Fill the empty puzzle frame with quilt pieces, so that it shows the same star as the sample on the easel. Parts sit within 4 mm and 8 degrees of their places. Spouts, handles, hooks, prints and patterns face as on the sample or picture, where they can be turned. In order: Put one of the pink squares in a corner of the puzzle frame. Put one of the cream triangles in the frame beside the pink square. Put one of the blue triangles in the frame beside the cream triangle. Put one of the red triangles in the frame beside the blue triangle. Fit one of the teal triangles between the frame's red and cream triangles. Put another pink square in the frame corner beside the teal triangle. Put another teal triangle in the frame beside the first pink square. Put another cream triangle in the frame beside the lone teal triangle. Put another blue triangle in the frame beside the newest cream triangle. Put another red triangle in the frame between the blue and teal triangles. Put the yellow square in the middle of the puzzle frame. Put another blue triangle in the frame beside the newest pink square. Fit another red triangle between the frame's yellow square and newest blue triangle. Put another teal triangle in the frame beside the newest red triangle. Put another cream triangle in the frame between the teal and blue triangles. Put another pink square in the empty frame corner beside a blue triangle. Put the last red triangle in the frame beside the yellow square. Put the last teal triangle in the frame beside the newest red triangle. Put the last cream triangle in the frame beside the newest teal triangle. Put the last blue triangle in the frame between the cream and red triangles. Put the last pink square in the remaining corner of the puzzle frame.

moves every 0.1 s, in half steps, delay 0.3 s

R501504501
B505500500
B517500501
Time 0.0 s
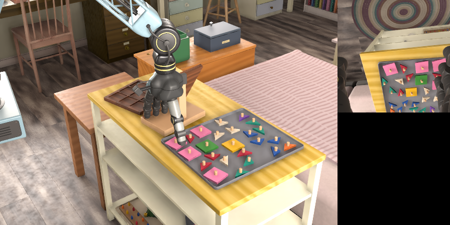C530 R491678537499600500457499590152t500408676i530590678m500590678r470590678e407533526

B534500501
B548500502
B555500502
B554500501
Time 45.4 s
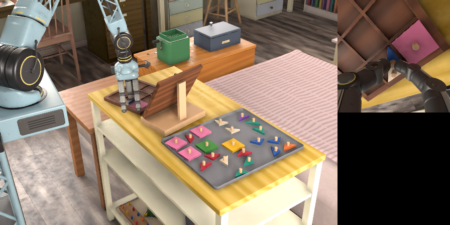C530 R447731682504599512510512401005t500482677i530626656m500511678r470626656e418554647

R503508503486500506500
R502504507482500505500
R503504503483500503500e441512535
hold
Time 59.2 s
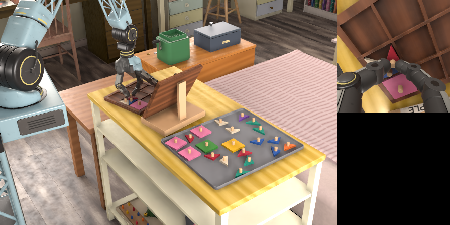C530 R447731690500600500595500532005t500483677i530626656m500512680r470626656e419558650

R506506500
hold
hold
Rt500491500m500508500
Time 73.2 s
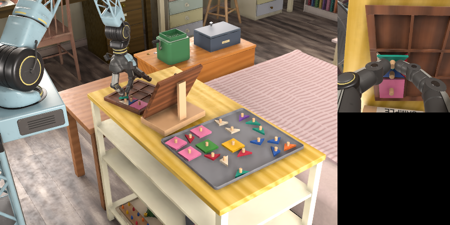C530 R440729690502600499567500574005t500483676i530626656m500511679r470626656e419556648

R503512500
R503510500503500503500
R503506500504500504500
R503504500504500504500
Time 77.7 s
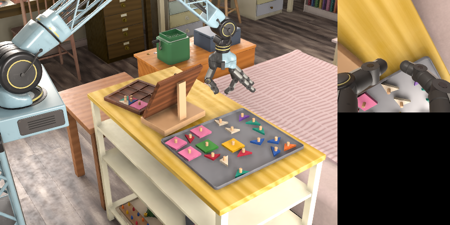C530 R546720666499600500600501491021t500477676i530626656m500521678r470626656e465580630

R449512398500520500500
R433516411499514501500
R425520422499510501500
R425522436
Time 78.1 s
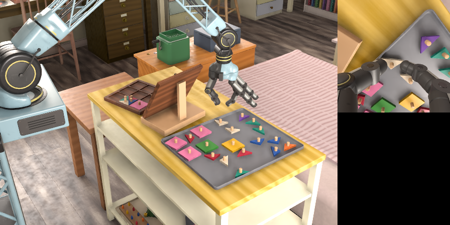C530 R543721643500600500596500472021t500477676i530626656m500521678r470626656e466573621

R431524447499502501500
R448524464
R464524477
R483518489
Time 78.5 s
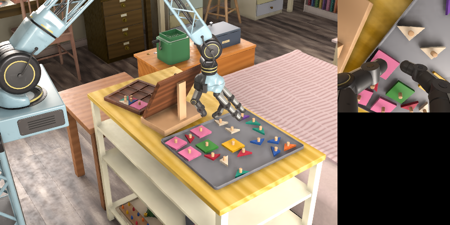C530 R527724627500600500594500466021t500477676i530626656m500521678r470626656e463563614

R496512496
R500508500
hold
hold
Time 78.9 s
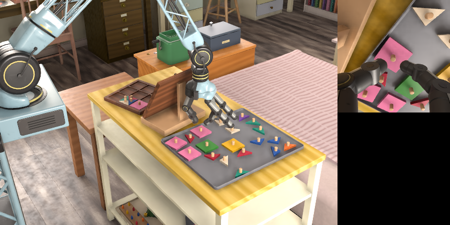C530 R521728622500600500594500466021t500477676i530626656m500521678r470626656e462561612

hold
R503512500
R503520497500502500500
R503528497
R503530500
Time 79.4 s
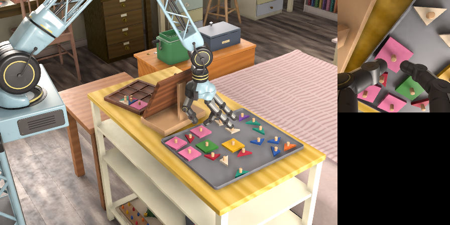C530 R520728622500600500594500466021t500477676i530626656m500521678r470626656e462562612

R501526501
R501518501
R501510501
hold
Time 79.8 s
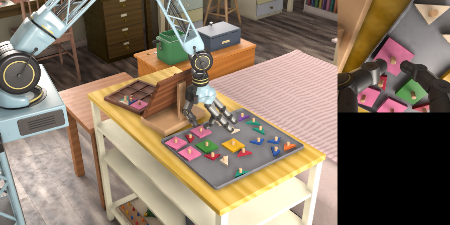C530 R520733622500600500594500465021t500477676i530626656m500521678r470626656e465565613

hold
hold
Rt500507500m500493501
hold
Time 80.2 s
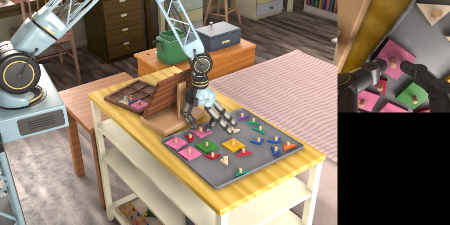C530 R520735622500600500594500465021t500477676i530626656m500521678r470626656e466566613

Rm500492500
Rm500494499
Rm500495499
Rm500492498
Rt500502500m500490497
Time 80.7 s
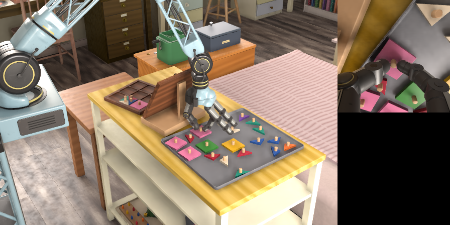C530 R520735622500600500594500465009t500482676i530626656m500515679r470626656e466566613

Rt500503500m500488496
Rt500505500m500488496
R503504500t500507499m500488495
Rt500508497
hold
Rt500490500m500508500
Rt500486499m500507499
Rm500507499
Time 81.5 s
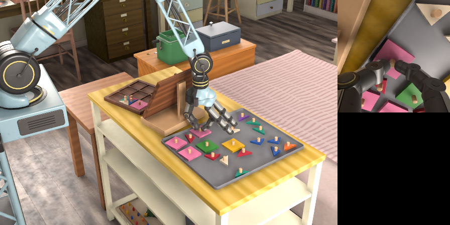C530 R520735622500600500594500465005t500482677i530626656m500511679r470626656e466566613

Rt500493500m500507500
Rt500502500m500504500
Rt500506500
Rt500506500
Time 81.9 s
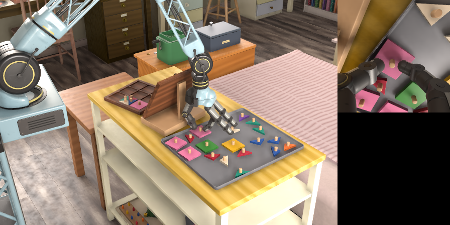C530 R520735622500600500594500465024t500471676i530626656m500518678r470626656e466566613

Rt500505500
hold
hold
hold
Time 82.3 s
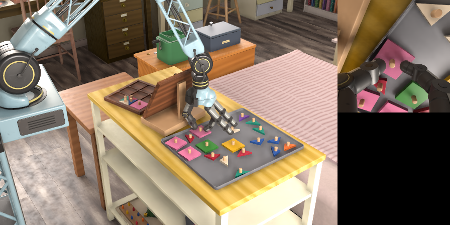C530 R520735622500600500594500465022t500475676i530626656m500521678r470626656e466566613

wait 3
Rt500506500m500493501
hold
Rm500492500
Rm500494499
Rm500495499
R501504501t500502499m500493498
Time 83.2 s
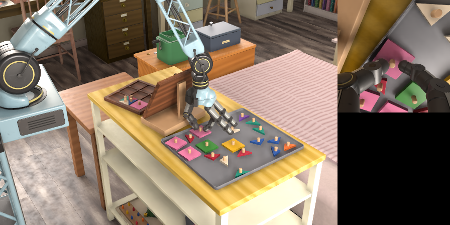C530 R520735622500600500594500465013t500481676i530626656m500517679r470626656e466566613

Rt500503498m500491497
Rt500505498m500489496
Rt500506498m500488496
Rt500507497m500488495
Rt500509497
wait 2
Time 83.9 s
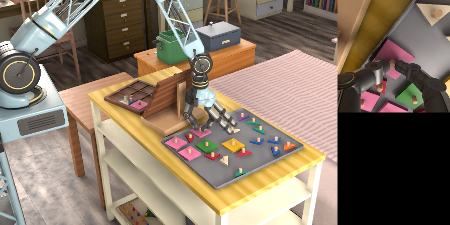C530 R520735622500600500594500465005t500482676i530626656m500511679r470626656e466566613

R503500500
R503494500
R501478501
R503464503
R514452508
R530448518
R552444536
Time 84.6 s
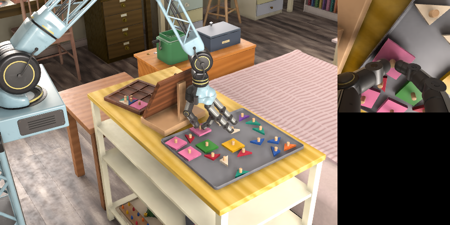C530 R520731622500600500594500465005t500482676i530626656m500511679r470626656e465565613

R567446551
R578454569500498500500
R579468579
R572480589500496500500
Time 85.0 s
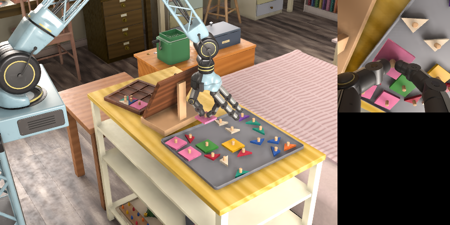C530 R528720627500600500594500465005t500482676i530626656m500511679r470626656e460560613

R564490598500496500500
R546498605500496500500
R527504610501494499500
R500508609501494499500
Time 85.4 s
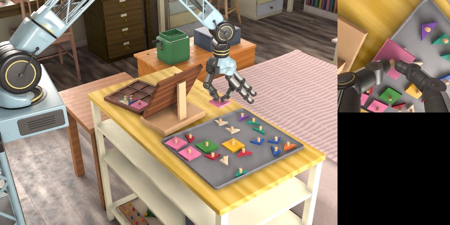C530 R543713644499600500594500467005t500482676i530626656m500511679r470626656e462566619

R478510606501494499500
R455512601
R438514596501494499500
R422514586501494499500
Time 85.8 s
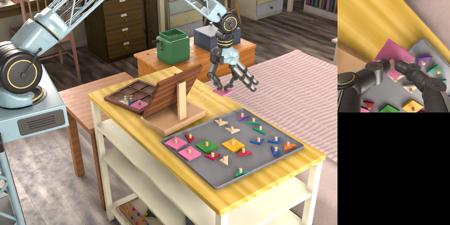C530 R546713666499600500596501470005t500482676i530626656m500511679r470626656e463576629

R412514576500494500500
R405512567500494500500
R401512557500494500500
R395508546500494500500
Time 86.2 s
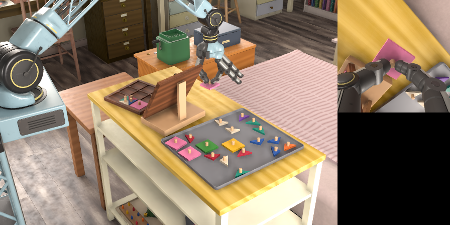C530 R532715685500600500597500474005t500482676i530626656m500511679r470626656e456576639

R389508537500494503500
R387508527500494503500
R387508519500494500500
R387506510500494500500
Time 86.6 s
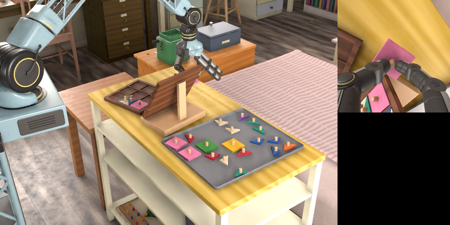C530 R510717696501600500598499478005t500482676i530626656m500511679r470626656e444571646

R384508505499494501500
R385510501500496503500
R384510499500496503500
R385512498499496501500
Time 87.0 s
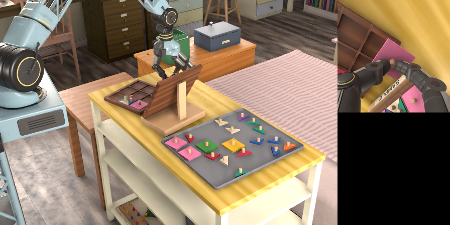C530 R486717699501600500598499483005t500482676i530626656m500511679r470626656e432564648

R385516498499496501500
R385520498500496500500
R390520496
R401520496
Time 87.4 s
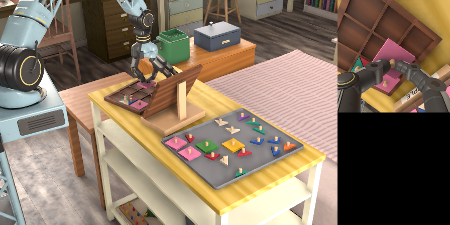C530 R462719698500600500599500485005t500482676i530626656m500511679r470626656e420557649

R417524497
R438524498
R458522498
R479518499
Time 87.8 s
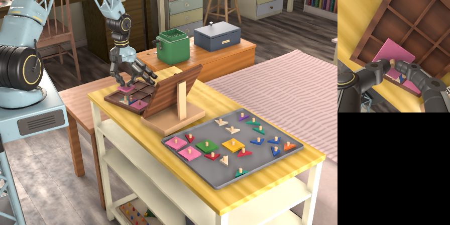C530 R439723697501600500599499487005t500482676i530626656m500511679r470626656e408554651

R493512502500498503500
hold
hold
hold
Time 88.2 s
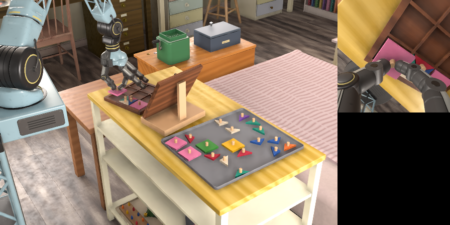C530 R431726697501600500599499487005t500482676i530626656m500511679r470626656e403555654

R500510500500500492500
R497518497498500484500
R493522499498500484500
R497520500500500489500
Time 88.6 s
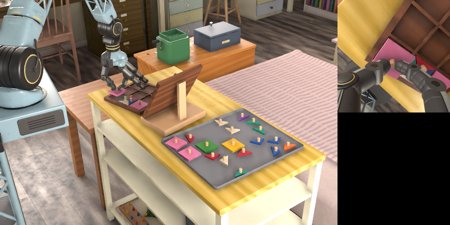C530 R431727697500600500599500487005t500482676i530626656m500511679r470626656e404555654

R503518500
R501516499500500497500
R499512501
R497508500
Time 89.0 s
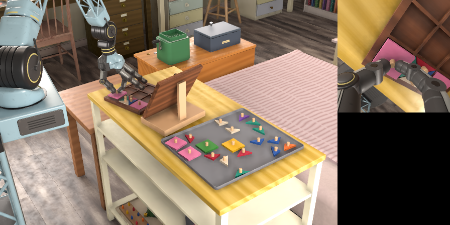C530 R431730697510600500599491487005t500482676i530626656m500511679r470626656e395557658

R500508500500500506500
R503508500500500511500
R507508501500500514500t500501500m500498499
R507506501500500514500m500497498
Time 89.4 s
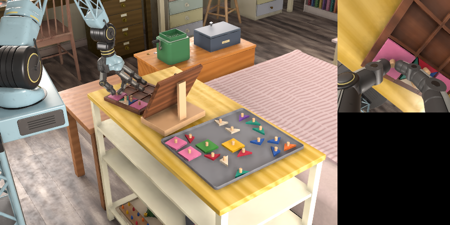C530 R430732696510599500599490487005t500483676i530626656m500512679r470626656e394559660

R506506500m500495497
R506506500500500506500m500492496
Rt500502499m500491496
Rt500503498m500489496
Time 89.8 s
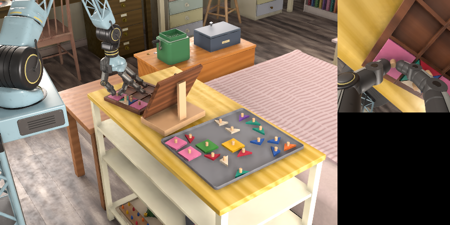C530 R431733697501600500599499487007t500482676i530626656m500513679r470626656e403559658

hold
hold
Rt500495500m500508500
Rt500491500m500507499
Rt500489500m500507499
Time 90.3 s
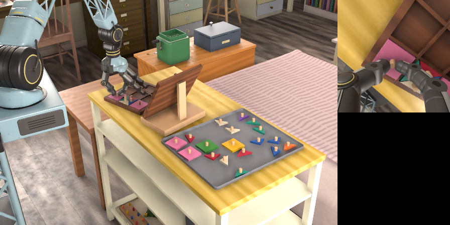C530 R431733697500600500599500487006t500482676i530626656m500511678r470626656e406560657

Rt500495500m500507500
Rt500501500m500503501
Rt500504500
Rt500504500
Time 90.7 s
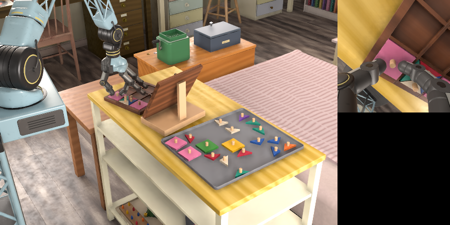C530 R431733696500600500599500487021t500474676i530626656m500518677r470626656e406560657

hold
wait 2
R503498500
R503492500
R501480501
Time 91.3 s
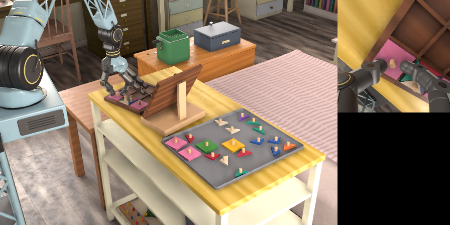C530 R431733696500600500599500487020t500477676i530626656m500520678r470626656e406560657

R504470501
R514466500
R528468500500500500500
R555468503
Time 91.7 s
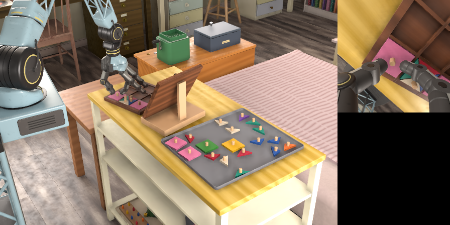C530 R431731696500600500599500487020t500477676i530626656m500520678r470626656e406558656

R581468503
R602470501
R612474499
R616480498
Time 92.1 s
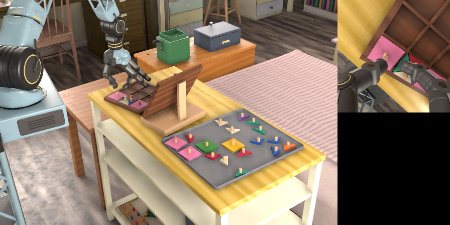C530 R436723697500600500599500487020t500477676i530626656m500520678r470626656e406554652

R619486498
R620490497500498500500
R620496494500494500500
R619500492501488499500
